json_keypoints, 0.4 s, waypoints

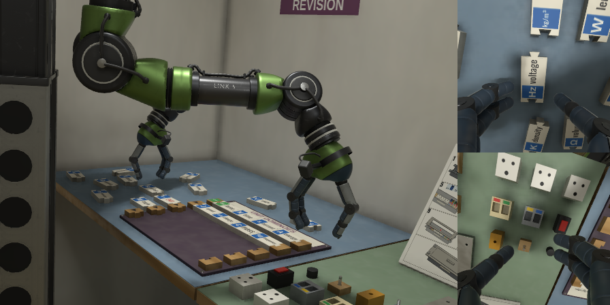R 430 -311 134, -1 0 -100, -68 73 1, 52, tips 0 -35 146, 12 34 147, -12 34 147. L 184 378 49, 0 0 -100, -92 -38 0, 51, tips 0 35 145, 12 -33 146, -12 -33 147. Base. Camera 35 -1212 449, 23 95 -20, 97 -22 7
{"right": {"points": [430.5, -311.9, 253.9, 454.3, -337.6, 133.6, 405.2, -285.3, 134.2], "thumb": [0.0, -34.9, 146.0], "index": [11.5, 34.0, 146.8], "middle": [-11.5, 33.8, 146.7]}, "left": {"points": [184.4, 378.7, 169.4, 151.0, 364.8, 49.6, 216.9, 392.0, 49.3], "thumb": [0.0, 35.0, 145.4], "index": [11.5, -33.3, 146.1], "middle": [-11.5, -33.4, 146.5]}, "base": [0.0, 0.0, 0.000]}

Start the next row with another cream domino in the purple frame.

{"right": {"points": [430.6, -311.9, 253.9, 454.4, -337.7, 133.6, 405.2, -285.1, 134.2], "index": [11.5, 34.3, 146.8], "middle": [-11.5, 34.3, 146.8]}, "left": {"points": [185.4, 380.1, 138.8, 155.5, 366.4, 19.0, 214.2, 393.3, 18.7], "thumb": [0.0, 32.9, 145.4], "index": [11.5, -32.3, 146.1], "middle": [-11.5, -31.4, 146.5]}, "base": [0.0, -0.1, 0.000]}
